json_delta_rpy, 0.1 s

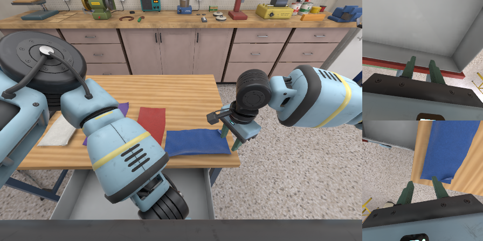R 430 -164 956, -2 0 -100, 90 44 -2, 47. L 170 31 848, -20 0 -98, -2 -100 1, 35. Base. Head 0 49. Camera 170 0 1356, 66 0 -75, 0 -100 0

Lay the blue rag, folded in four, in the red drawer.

{"right": {"position": {"x": 7.0, "y": 1.4, "z": 3.4}, "rotation": {"roll": 0.0, "pitch": 0.2, "yaw": 3.0}, "grip": 0.45}, "left": {"position": {"x": 5.5, "y": -0.9, "z": 11.4}, "rotation": {"roll": 0.0, "pitch": -0.7, "yaw": 0.0}, "grip": 0.34}}
